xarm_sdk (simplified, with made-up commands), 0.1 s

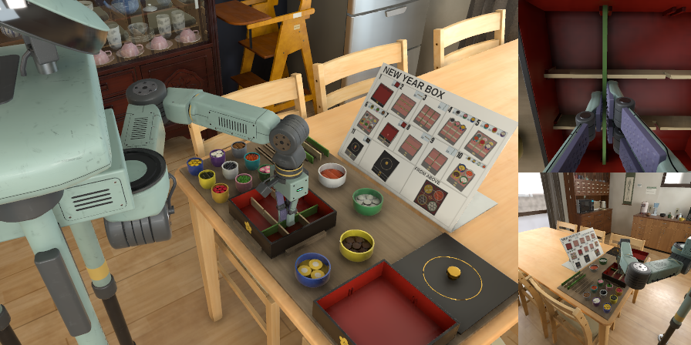R 568 101 751, 0 0 -100, -23 97 0, 3. Base. Camera 241 -670 1523, 25 76 -60, 94 -34 -3
arm.set_servo_cartesian([568.2, 100.6, 751.3, 179.8, 0.2, -166.5])
arm.set_gripper_position(23)
base.move(0.0, 0.0, 0.0)

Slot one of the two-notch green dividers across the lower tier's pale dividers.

arm.set_servo_cartesian([568.1, 100.6, 750.6, 179.8, 0.2, -166.5])
arm.set_gripper_position(94)
base.move(-0.1, 0.0, 0.0)
